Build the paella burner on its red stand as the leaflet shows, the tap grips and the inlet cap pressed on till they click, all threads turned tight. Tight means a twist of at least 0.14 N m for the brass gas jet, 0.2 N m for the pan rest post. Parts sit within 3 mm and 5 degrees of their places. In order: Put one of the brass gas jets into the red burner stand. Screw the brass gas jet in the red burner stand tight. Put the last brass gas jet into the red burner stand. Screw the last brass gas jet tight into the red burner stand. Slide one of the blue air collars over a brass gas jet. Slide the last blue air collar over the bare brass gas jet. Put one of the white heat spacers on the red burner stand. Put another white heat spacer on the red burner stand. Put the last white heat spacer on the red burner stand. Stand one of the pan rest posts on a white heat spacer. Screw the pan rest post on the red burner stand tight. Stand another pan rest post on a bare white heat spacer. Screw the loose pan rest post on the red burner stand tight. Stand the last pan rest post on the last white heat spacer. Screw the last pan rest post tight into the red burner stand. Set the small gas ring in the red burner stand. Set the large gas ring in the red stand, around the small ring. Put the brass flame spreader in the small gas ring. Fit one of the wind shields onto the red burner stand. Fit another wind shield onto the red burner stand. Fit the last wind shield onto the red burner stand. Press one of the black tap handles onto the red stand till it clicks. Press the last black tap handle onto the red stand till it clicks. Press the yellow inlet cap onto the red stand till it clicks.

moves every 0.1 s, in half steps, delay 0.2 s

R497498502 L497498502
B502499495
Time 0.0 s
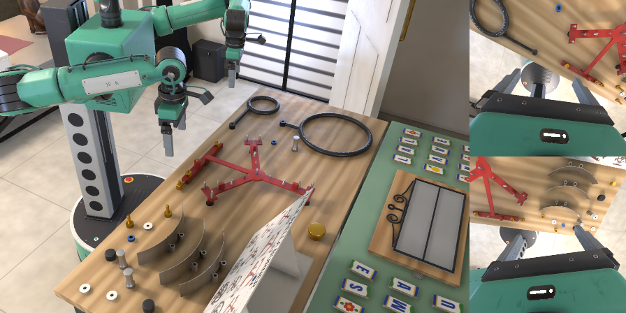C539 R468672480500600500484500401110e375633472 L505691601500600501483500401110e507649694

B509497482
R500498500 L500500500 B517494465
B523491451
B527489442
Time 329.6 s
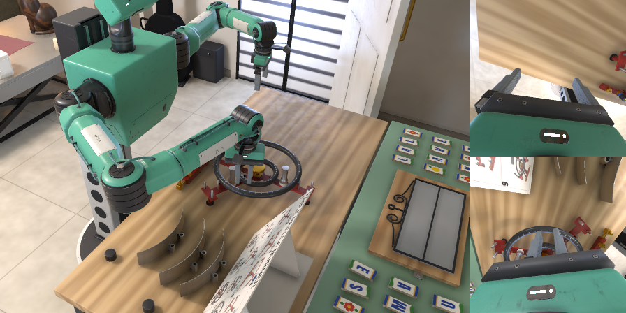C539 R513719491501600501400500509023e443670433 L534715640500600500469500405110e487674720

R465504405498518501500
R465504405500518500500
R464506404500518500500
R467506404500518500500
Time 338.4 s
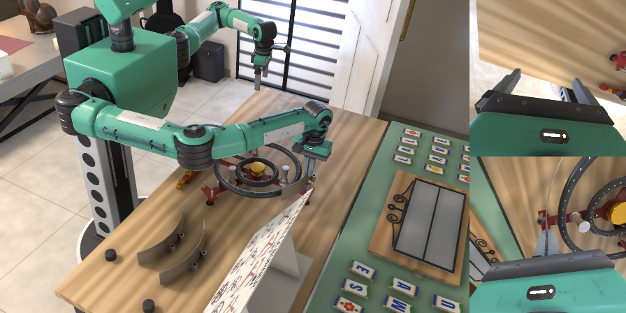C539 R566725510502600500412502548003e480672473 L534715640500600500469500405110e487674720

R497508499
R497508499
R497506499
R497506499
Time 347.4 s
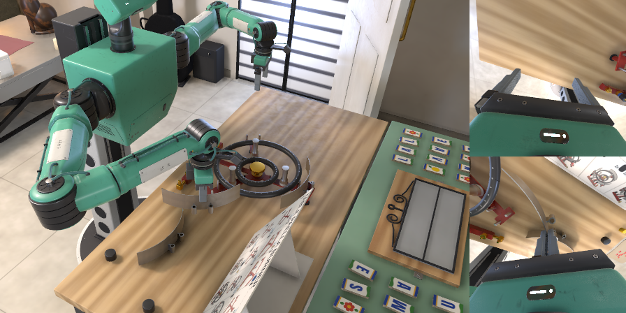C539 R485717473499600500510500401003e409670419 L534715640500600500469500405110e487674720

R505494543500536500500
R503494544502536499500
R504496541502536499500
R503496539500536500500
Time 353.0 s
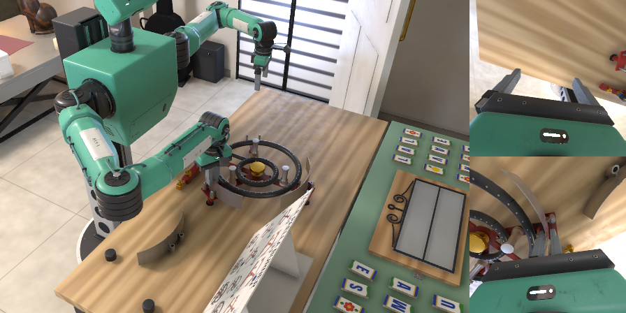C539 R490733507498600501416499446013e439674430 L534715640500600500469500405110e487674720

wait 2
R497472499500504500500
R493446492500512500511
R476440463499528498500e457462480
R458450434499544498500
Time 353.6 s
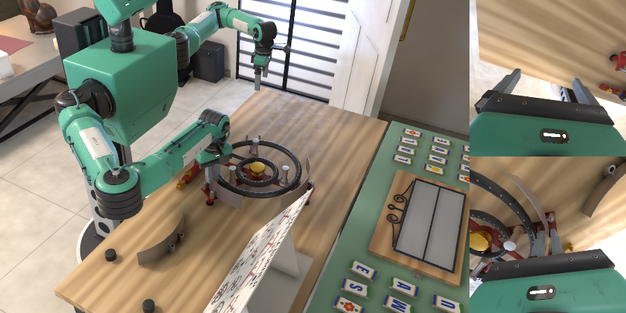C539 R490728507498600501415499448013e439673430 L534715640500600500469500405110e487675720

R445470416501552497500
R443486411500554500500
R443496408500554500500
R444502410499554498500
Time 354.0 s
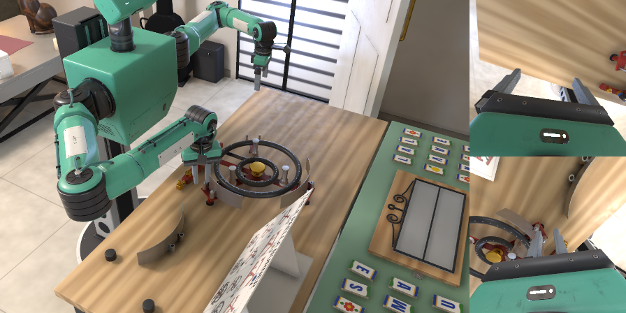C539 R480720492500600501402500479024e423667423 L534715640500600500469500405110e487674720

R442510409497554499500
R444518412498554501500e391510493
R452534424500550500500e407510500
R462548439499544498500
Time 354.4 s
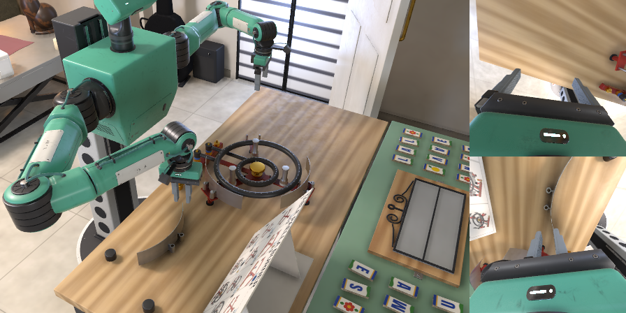C539 R468721472500600501402500521024e397670418 L534715640500600500469500405110e487674720

R477550467498530501500
R492542489498514501500
R499522498
R498506501500502500500
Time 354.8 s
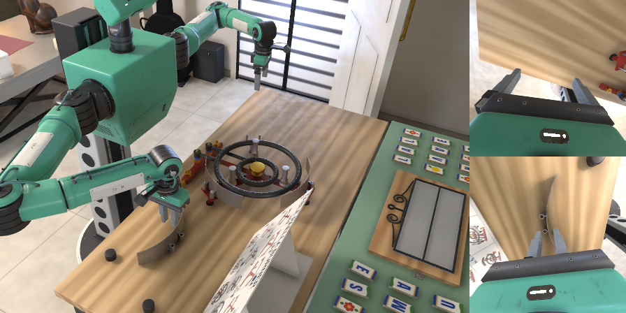C539 R461731461500600500412500548024e380673418 L534715640500600500469500405110e488675720

hold
hold
hold
hold
R499498503
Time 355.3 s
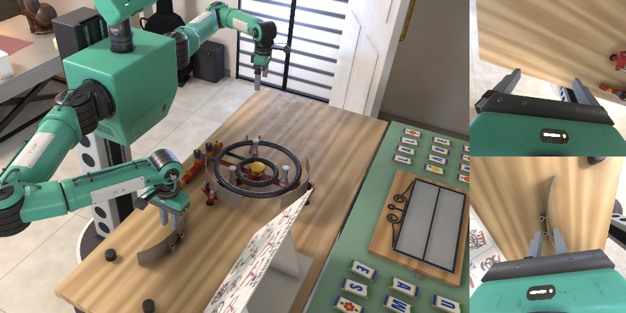C539 R462733461500600500413500549024e380674418 L534715640500600500469500405110e488675720

hold
hold
hold
R501518506499496498500
R504536512
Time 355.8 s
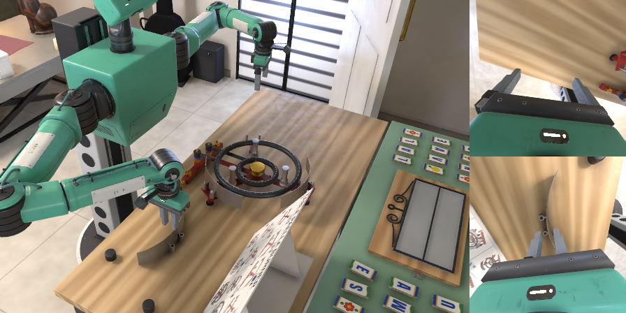C539 R462733461500600500413500549024e380674418 L534715640500600500469500405110e488675720

R503542510500498500500
R502538504
R498528501
R498518501
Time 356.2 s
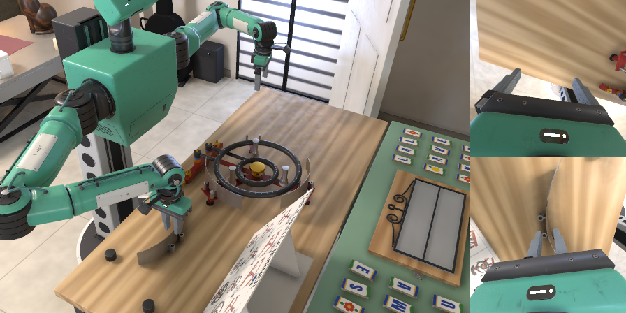C539 R463741463500600500412500547024e382676418 L534715640500600500469500405110e488675720

R498510501
hold
hold
hold
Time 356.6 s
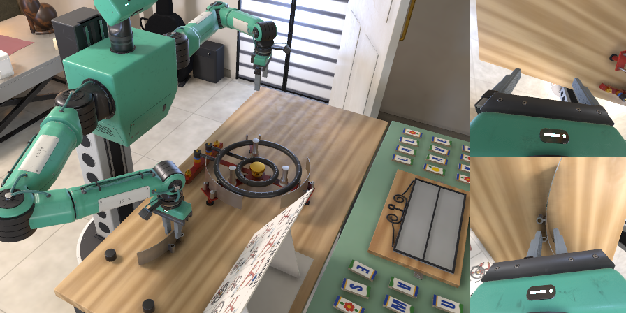C539 R463745463500600500412500547024e383678418 L534715640500600500469500405110e488675720

R496498497
R495498496500500500476
hold
hold
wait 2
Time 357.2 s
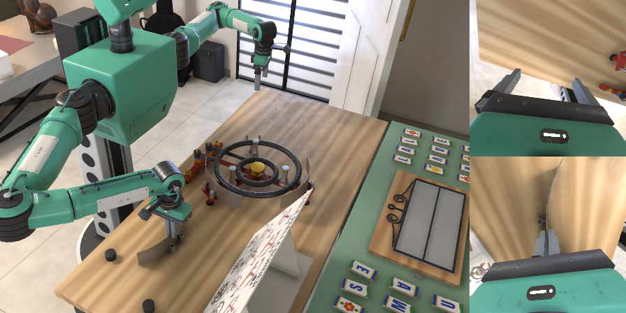C539 R462744463500600500412500547003e382678418 L534715640500600500469500405110e488675720

hold
R498474501
R498446501
R498420501
R498406501500498500500e504464503
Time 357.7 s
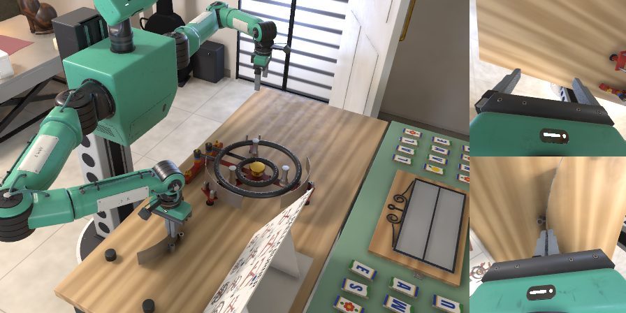C539 R462741463500600500412500547003e382676418 L534715640500600500469500405110e488675720

R503406510500488500500
R512416523500476500500
R523436542498468501500
R532456560499466503500
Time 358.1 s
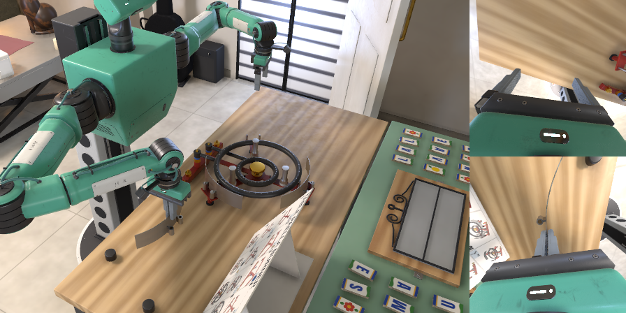C539 R463721464501600500409501541003e384669418 L534715640500600500469500405110e488674720

R537472569501464502500
R539482572500464500500
R537488573500464500500e592484514
R538492575502462499500e594484522
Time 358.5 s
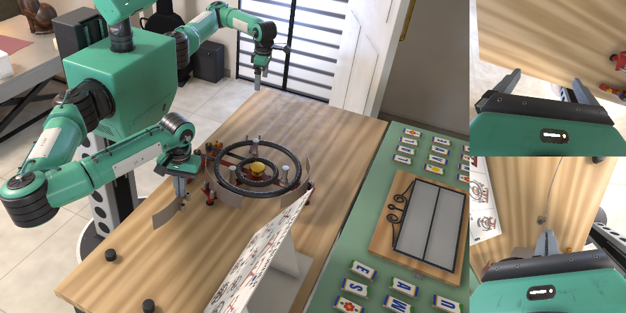C539 R470713475500600499402500519003e398666418 L534715640500600500469500405110e488674720

R538494575502462499500e591486526
R538496575500464500500
R538496575500464500500
R540494574502464499500
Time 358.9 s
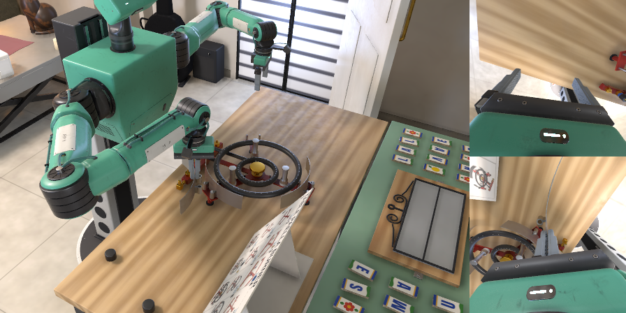C539 R479711492500600500400500490003e419663422 L534715640500600500469500405110e487674720

R539494572502464499500
R536496571500464500500
R537496573500464500500
R537496573500464500500e571490552
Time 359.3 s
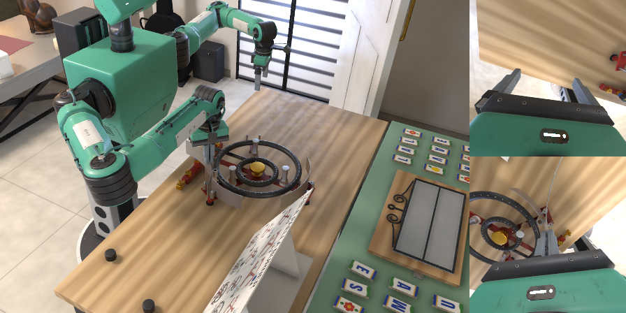C539 R489711511500600500409500460003e443661434 L534715640500600500469500405110e487674720

R537494573500464500500
R537494573502464499500
R537496573502464499500
R539496572500464500500
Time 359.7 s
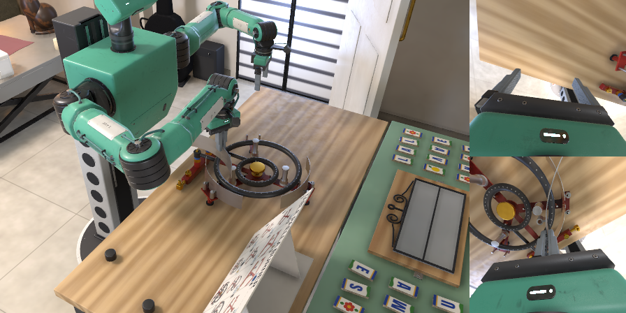C539 R497710525499600499421499438003e455660443 L534715640500600500469500405110e487674720

R539494572499464498500
R537494573499464498500
R537494573500464500500
R537496573502464499500
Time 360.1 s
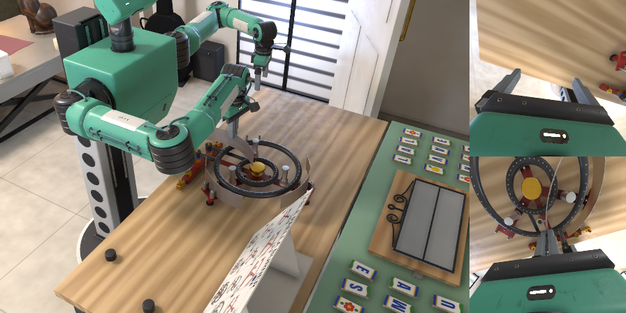C539 R506710542500600499442499419003e469660458 L534715640500600500469500405110e488674720

R536498571502464499500e539500572
R538502570500464500500e536500576
R538510570500464500500e533508573
R535518570499464498500e528512573
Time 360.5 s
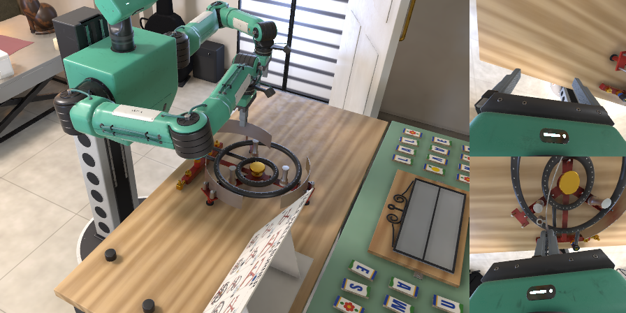C539 R515709558500600500467500406003e479661474 L534715640500600500469500405110e488674720

R529534557499464498500
R520550541500468500500
R510548519502480499500
R502538504502492499500
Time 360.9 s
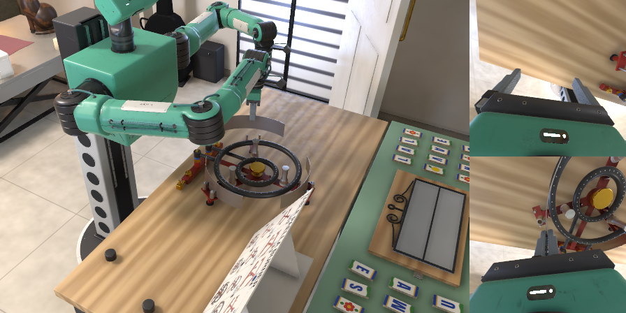C539 R524714573500600499494499400003e485663490 L534715640500600500469500405110e488675720

R497520499
hold
R496498500
hold
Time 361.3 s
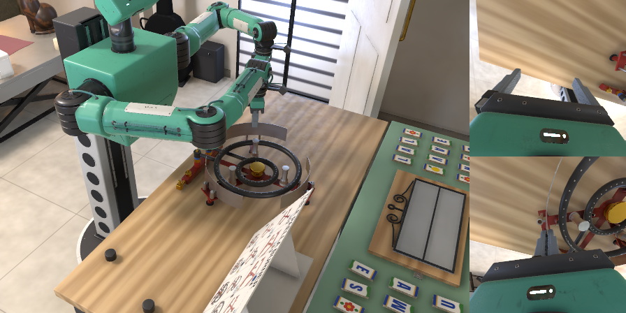C539 R526723576500600500504500400003e486669492 L534715640500600500469500405110e488675720

hold
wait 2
R496498497
hold
hold
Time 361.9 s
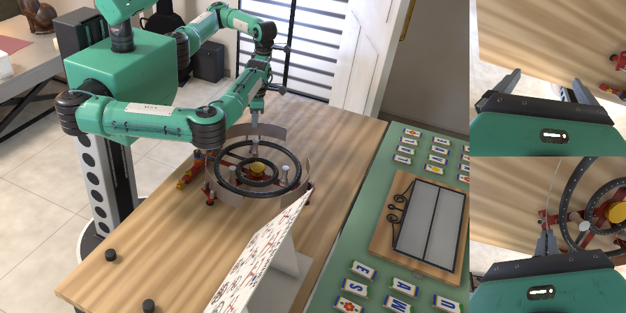C539 R525723576500600500504500400003e486669492 L534715640500600500469500405110e488675720

hold
R497496499
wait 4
R497498499
R499500498502498499500
R499504498
R499506498
R497508499
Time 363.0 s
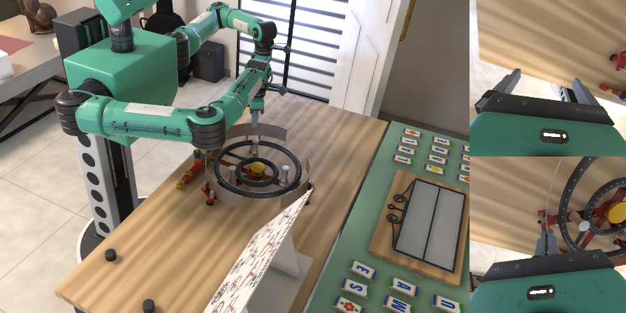C539 R526723576500600501504501400003e486669492 L534715640500600500469500405110e488675720

R498508501
R498506501
R497506499
R497508499
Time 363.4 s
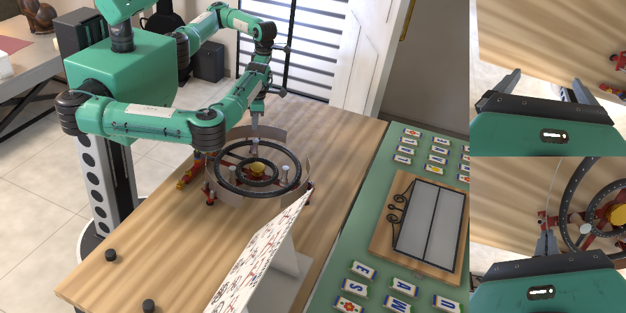C539 R526726576500600500504500400003e486671492 L534715640500600500469500405110e488675720

R497508499
R497508499
R497508499
R497508499
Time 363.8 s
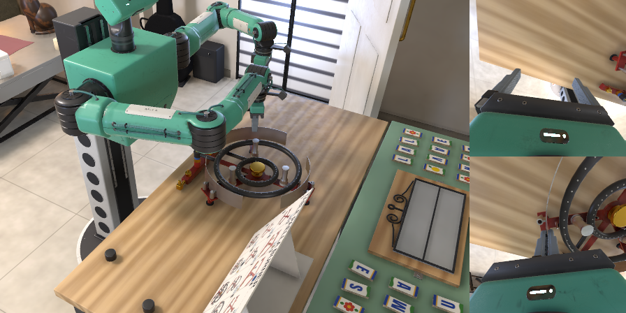C539 R526728576500600501504501400003e486672492 L534715640500600500469500405110e488675720

R497508499
R497508499
R497506499
R497506499
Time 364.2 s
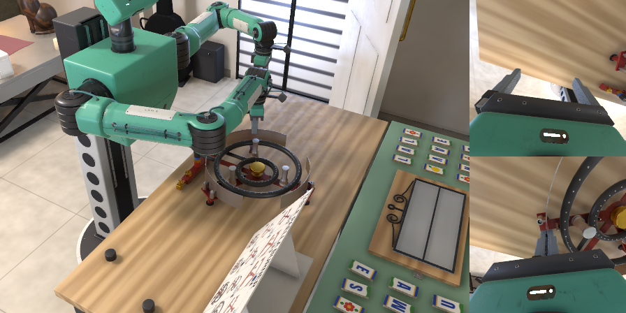C539 R526730576500600501504501400003e486673492 L534715640500600500469500405110e488675720

R497506499
R497506499
hold
hold
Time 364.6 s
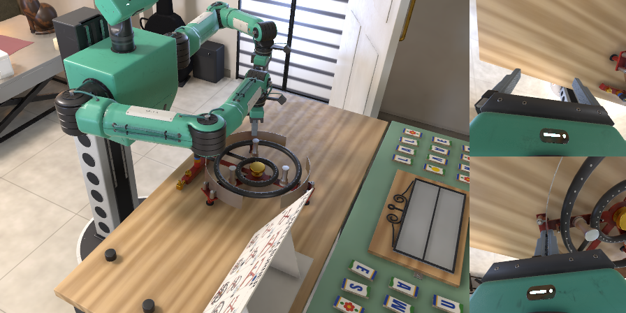C539 R526732576500600501504501400003e486674491 L534715640500600500469500405110e488675720

R497498499500500500500
hold
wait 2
R497498499500500500510
hold
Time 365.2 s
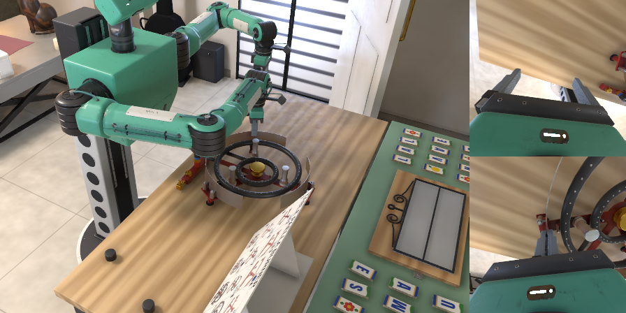C539 R526732575500600501504501400003e486674491 L534715640500600500469500405110e488675720

hold
hold
R497472499
R495444496500502500500
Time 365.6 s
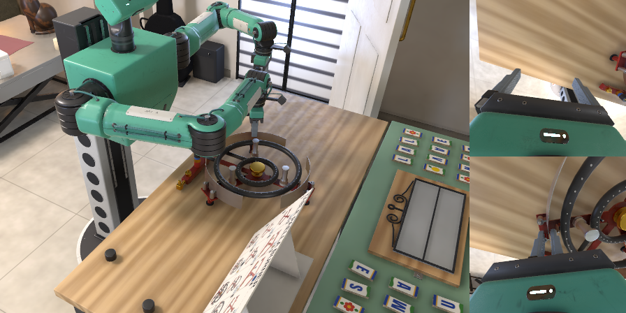C539 R526732575500600501504501400013e486674491 L534715640500600500469500405110e488675720

R484430470500504500500
R473434442500506500539
R464452417500508500500
R456474406500510500500e462482413
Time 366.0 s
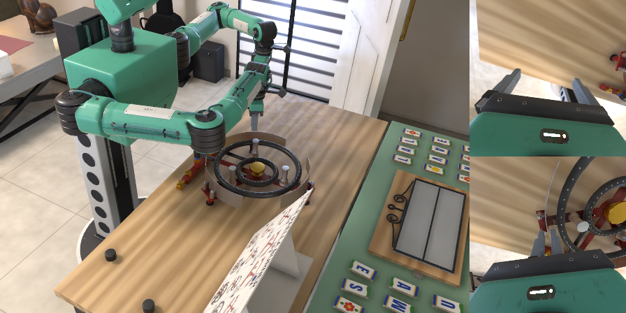C539 R524722573500600501503501400013e485670488 L534715640500600500469500405110e488675720

R453490400498510501500
R455496399499508503500
R455500399501508502500
R454502398500510500500
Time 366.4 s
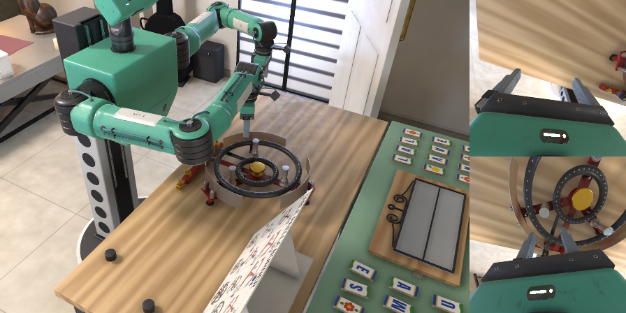C539 R516716553501600501496501400052e477666469 L534715640500600500469500405110e488675720

R454502398498510501500
R453502400499508503500
R453502400501508502500e422506426
R454502398500508500500e415504430
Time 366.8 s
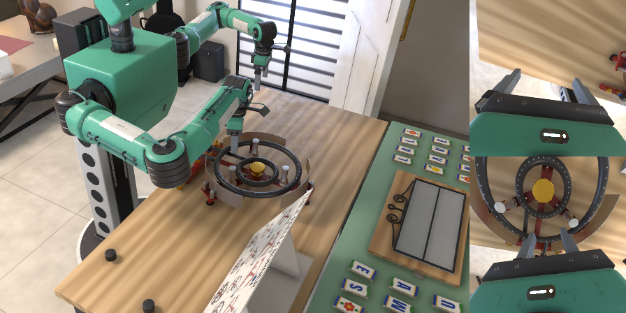C539 R506716531501600500489501401052e463668449 L534715640500600500469500405110e488675720

R455502399498508501500e409502433
R455502399498510501500
R455500399500510500500
R453502400501508502500
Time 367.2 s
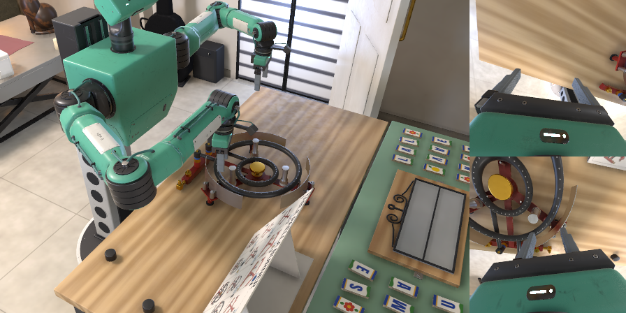C539 R497717509501600501483501401052e443669433 L534715640500600500469500405110e487675720

R453502400499508503500
R456502401498508501500
R456502401500508500500e401500476
R456502401500510500500
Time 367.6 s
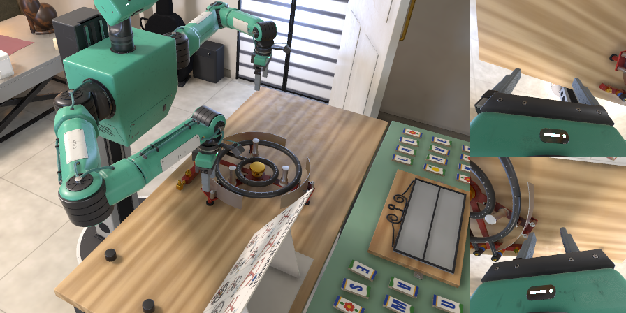C539 R486718484500600501476501403052e415672421 L534715640500600500469500405110e487675720

R455500399498510501500
R456502401498508501500
R456502401500508500500
R456502401500508500500
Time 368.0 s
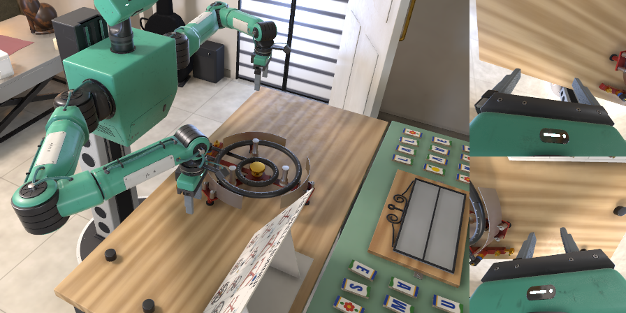C539 R476718462500600500469500405052e393673417 L534715640500600500469500405110e488675720

R456502401498510501500
R454502402498510501500
R456504401500508500500e438496511
R456506401500508500500
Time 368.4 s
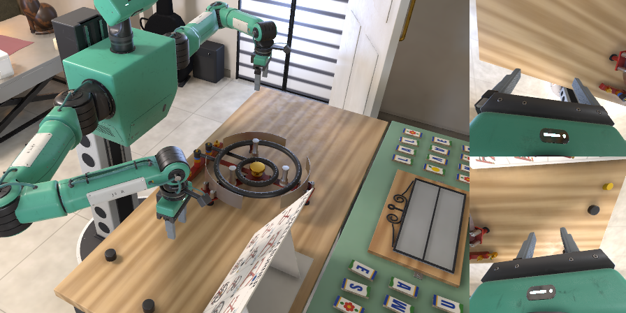C539 R466719439500600500463500407052e375675418 L534715640500600500469500405110e488675720

R455514404498510501500
R458526409498510501500
R468544429497508499500
R478558451497506499500
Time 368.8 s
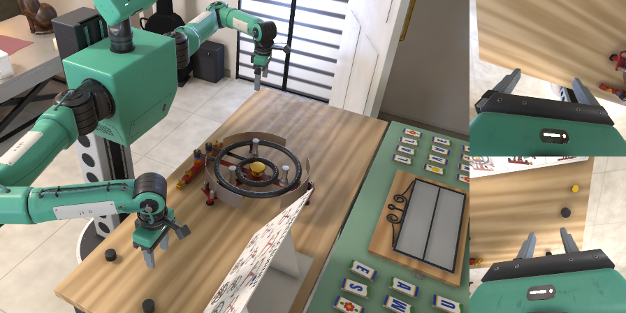C539 R457722418500600501456500410052e364675421 L534715640500600500469500405110e488675720

R487556475
R494542494500502500500
R500520500
hold
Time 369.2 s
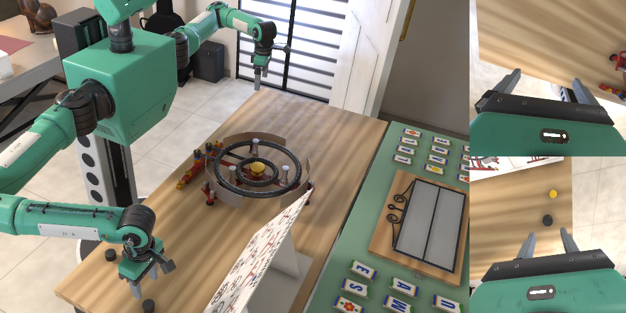C539 R452734408500600500453500412052e361677421 L534715640500600500469500405110e488675720

R499498503
hold
hold
hold
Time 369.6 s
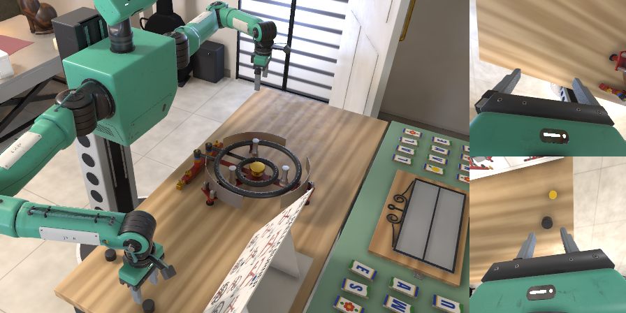C539 R453735408500600500452500412052e361677421 L534715640500600500469500405110e488675720

R499498503
R502498504
hold
hold
hold
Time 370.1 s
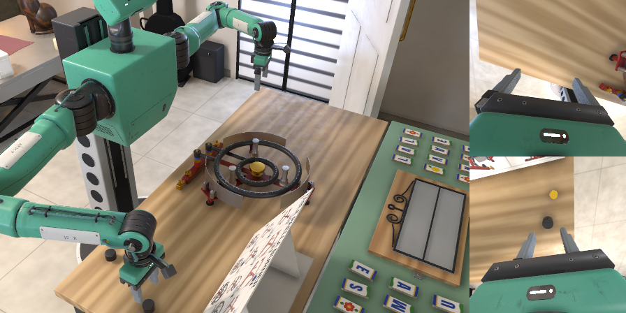C539 R453735408500600500452500412052e361677421 L534715640500600500469500405110e488675720

R496522502
R496544502
R498554501
R498552501
R498546501
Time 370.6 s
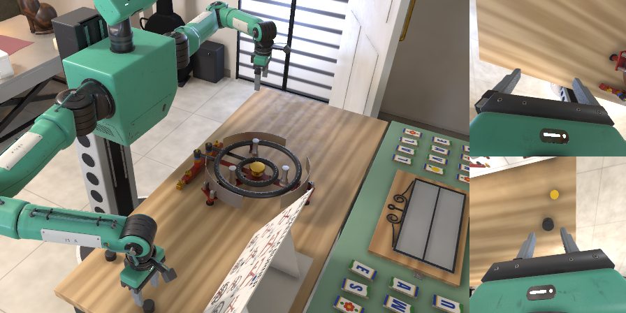C539 R453740409500600500452500412052e362678421 L534715640500600500469500405110e488675720

R498536501
R498528501
R498520501
hold
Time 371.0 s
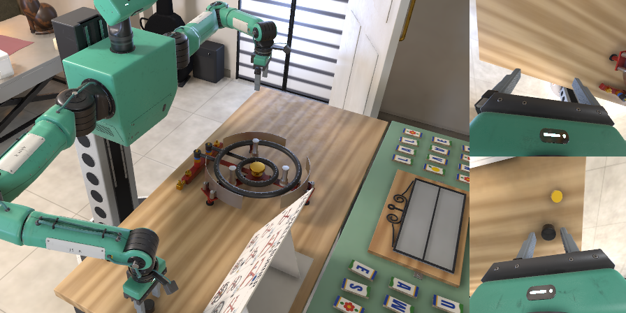C539 R453751408500600500452500412052e363680421 L534715640500600500469500405110e488675720

hold
R499498503
hold
R498498501500500500460
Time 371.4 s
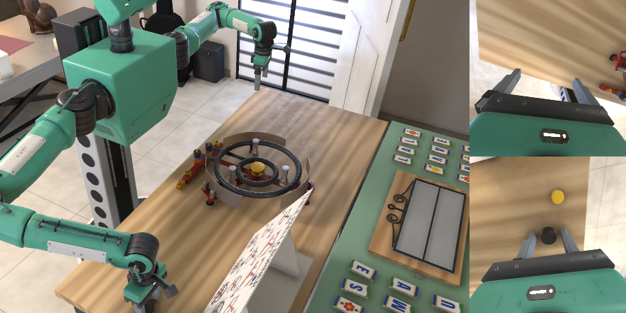C539 R453754409500600500452500412052e363680421 L534715640500600500469500405110e488675720

R498498501500500500460
R498498501500500500460
R498498501500500500490
R500498500500500500490
R500498500500500500490
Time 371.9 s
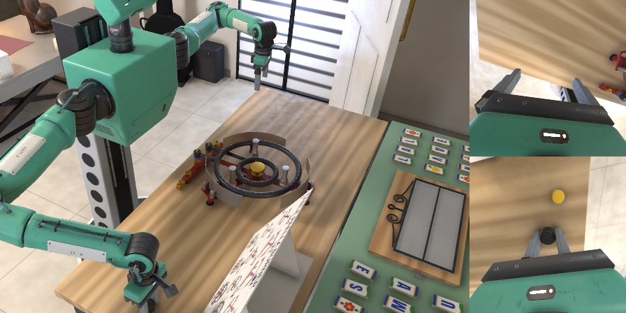C539 R453754409500600500452500412030e363680421 L534715640500600500469500405110e488675720

hold
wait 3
R498474501
R498446501
R498422505
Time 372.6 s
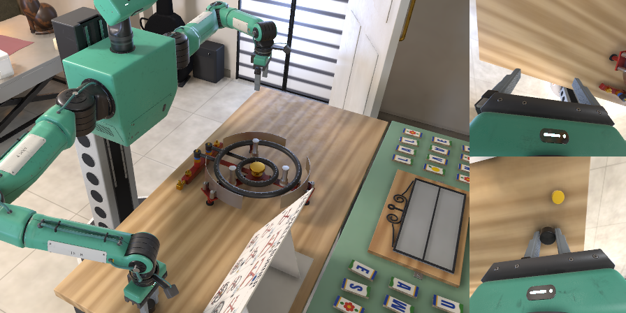C539 R453753409499600500452500412030e363680421 L534715640500600500469500405110e488675720

R500410516e496482500
R502422546e497484499
R506444579500500500500e503490496
R509466597e512496496
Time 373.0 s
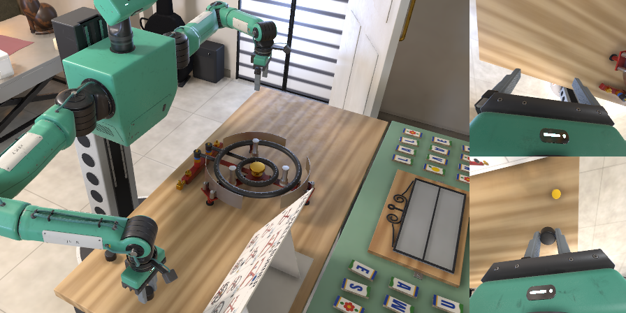C539 R453736411500600500452500412030e361677421 L534715640500600500469500405110e488674720

R510480603e519498494
R511492605e527500492
R511498605e534500491
R510498606e543502491
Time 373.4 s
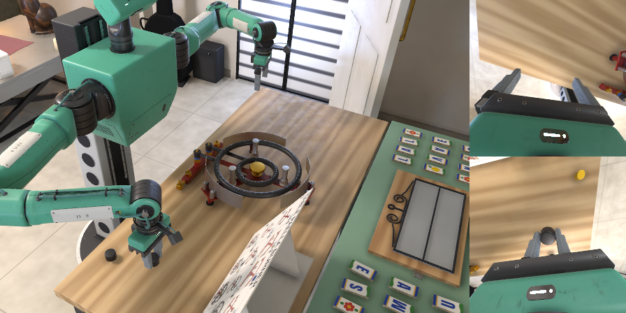C539 R455730430500600499453499412030e363676421 L534715640500600500469500405110e488675720

R510498606e548500488
R511500608e560500488
R511498608e572500491
R510498606501498497500e579500494
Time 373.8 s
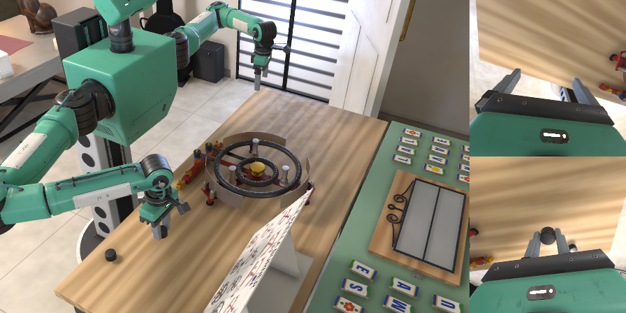C539 R458729453500600500452500412030e372676419 L534715640500600500469500405110e488675720

R510498603
R510500603
R510500606
R510498606
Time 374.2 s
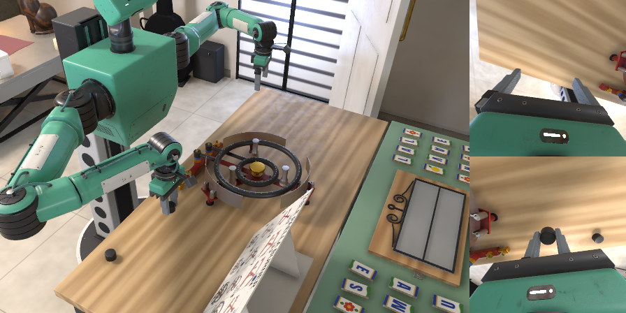C539 R461729477501600500453500412030e390676417 L534715640500600500469500405110e488675720

R510498603e623496527
R510500603e627494538
R509500604
R509504604
